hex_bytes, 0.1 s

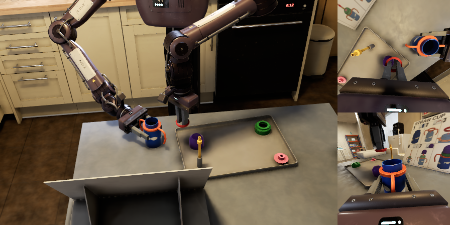R -108 915 1012, 76 9 -64, -65 0 -76, 61. L 2 838 977, 0 100 -1, -69 1 72, 13. Base. Camera 974, -3 63 77, 100 5 0

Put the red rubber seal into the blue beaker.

80080080080080080089B87F8EF7BA7F68037F2DAB800800800
